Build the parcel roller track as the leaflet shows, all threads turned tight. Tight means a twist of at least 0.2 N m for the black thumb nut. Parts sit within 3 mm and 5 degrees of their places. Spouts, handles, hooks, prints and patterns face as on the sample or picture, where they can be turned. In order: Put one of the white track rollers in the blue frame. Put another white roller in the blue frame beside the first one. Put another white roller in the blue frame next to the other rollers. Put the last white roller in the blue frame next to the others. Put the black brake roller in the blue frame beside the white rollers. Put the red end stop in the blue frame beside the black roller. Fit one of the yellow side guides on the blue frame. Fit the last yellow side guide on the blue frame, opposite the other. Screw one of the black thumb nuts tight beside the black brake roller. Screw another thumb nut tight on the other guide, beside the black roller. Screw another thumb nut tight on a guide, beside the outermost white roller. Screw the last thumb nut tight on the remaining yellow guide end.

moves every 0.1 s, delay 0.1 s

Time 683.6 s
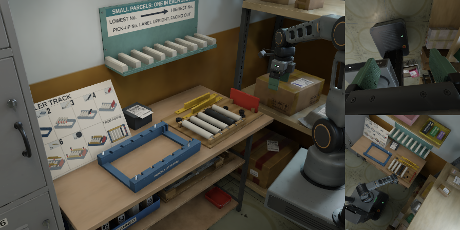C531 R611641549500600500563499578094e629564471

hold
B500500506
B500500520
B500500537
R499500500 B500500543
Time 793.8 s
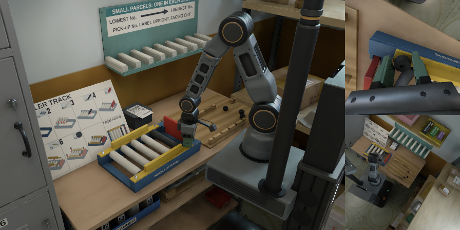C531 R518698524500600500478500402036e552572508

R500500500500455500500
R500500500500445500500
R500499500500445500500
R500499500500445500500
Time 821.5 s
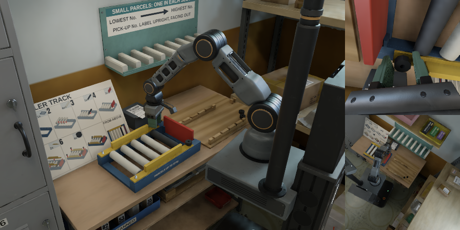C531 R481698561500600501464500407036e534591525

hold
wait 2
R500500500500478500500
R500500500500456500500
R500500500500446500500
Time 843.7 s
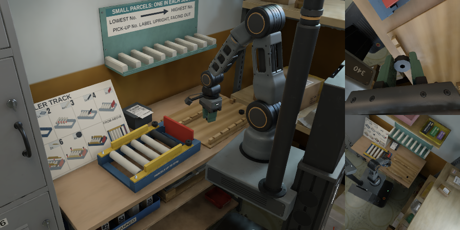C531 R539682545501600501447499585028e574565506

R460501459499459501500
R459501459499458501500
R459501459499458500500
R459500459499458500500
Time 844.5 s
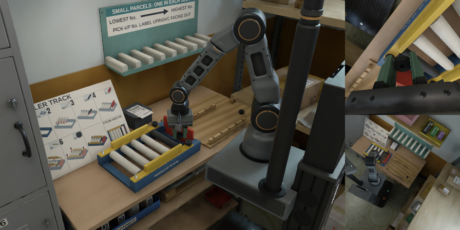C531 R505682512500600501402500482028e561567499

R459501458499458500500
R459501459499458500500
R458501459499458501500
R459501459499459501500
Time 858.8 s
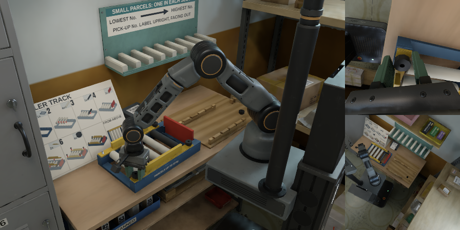C531 R467697473499600500403499525036e527588483

R500500500500475500500
R500500500500489500493
R500500500500496500493
hold
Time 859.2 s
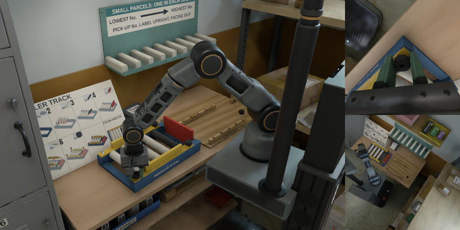C531 R467697473499600501401500483028e527589482

R500500500500501500493
hold
hold
R500500500500522500500
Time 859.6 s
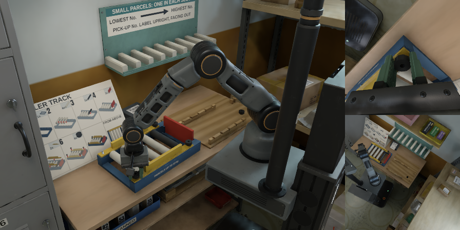C531 R467697473500600501401500483028e527589482

R500500500500544500500
R500500500500554500500
R500500500500555500500
R500500500500555500500
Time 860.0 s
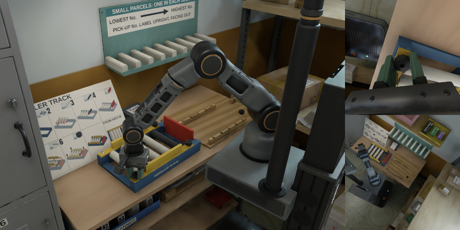C531 R467698473500600501405500533028e527589482

R500500500500555500500
R500500500500555500500
R500500500500555500500
R500500500500555500500
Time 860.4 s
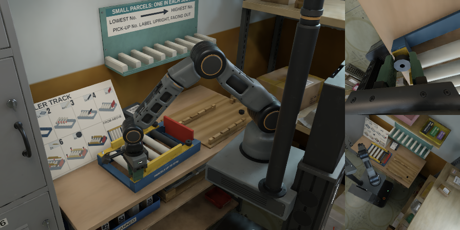C531 R467698473500600500457500590028e527589482

R500500500500555501500
R500500500500555501500
R500500500500555500500
R500500501500555500500
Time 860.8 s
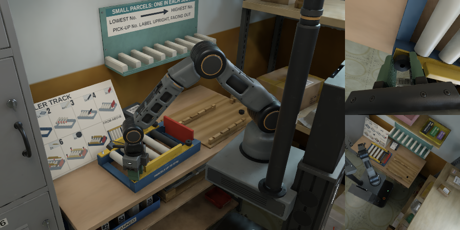C531 R467698473500600500534500594028e527589482

R500500501500556500500
R500500501500556500500
R500500501500555500500
R500500501500555500500
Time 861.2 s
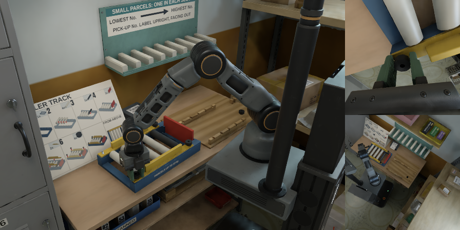C531 R467698473500600500591500541028e527589482

R500500501500555500500
R500500501500555500500
R500500501500555500500
R501500501500555500500
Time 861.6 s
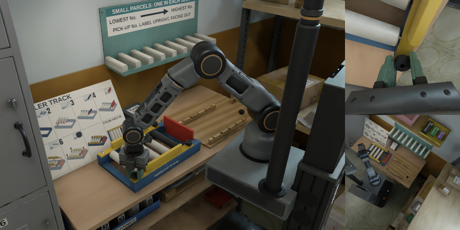C531 R467698473499600500593501464028e527589482

R501500501500553500510
R501500501500540500508
R501500501500525500500
R501500501500512500500
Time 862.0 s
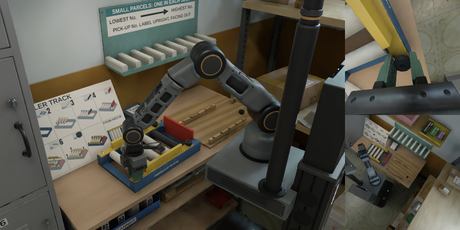C531 R466698473499600500547501412028e527589482

hold
hold
hold
hold
R500500500500478500500
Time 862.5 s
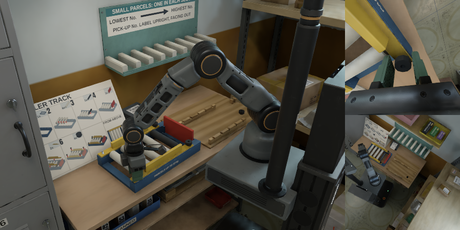C531 R467698473499600500538501407036e527589483

R500500500500456500500
R500500500500446500500
R500500500500445500500
R500500500500445500500
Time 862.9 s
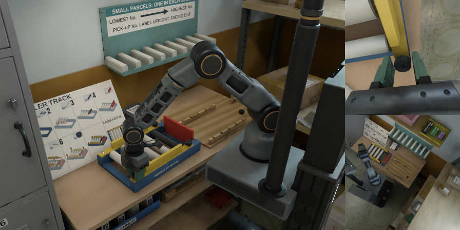C531 R467698473499600500577501436036e527589483

R500500500500445500500
R500499500500445500500
R500499500500445500500
R500500500500445500500
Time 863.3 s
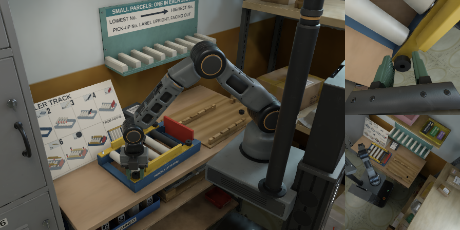C531 R467698473499600500599501511036e527589482

R500500500500445500500
R500500500500445500500
R500500500501445500500
R500500500501445500500
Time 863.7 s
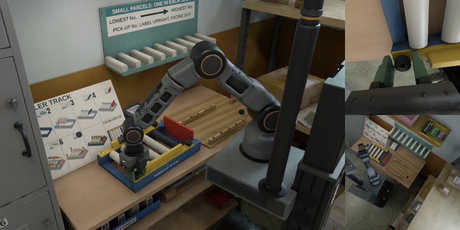C531 R467698473499600500562501578036e527589483

R500500500500445500500
R500499501500445500500
R500500501500445500500
R500500500500445500500
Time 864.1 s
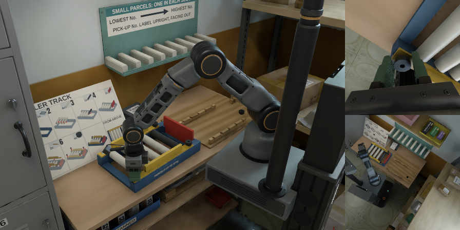C531 R467698473499600500488500599036e527589482

R500500500500445500500
R500499500500445500500
R501500500500445500500
R500500500500445500500
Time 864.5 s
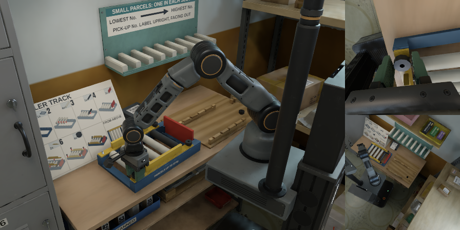C531 R467698473499600500421499561036e527589483

R500500500501448500493
R500500500501460500500
R500500500500475500500
R500500500500488500500
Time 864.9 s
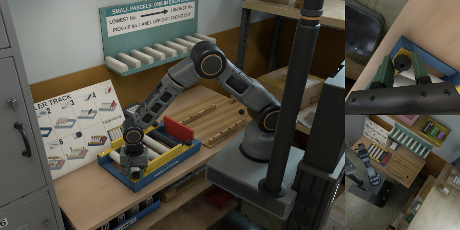C531 R467698473499600501400499495036e527589482

hold
hold
hold
hold
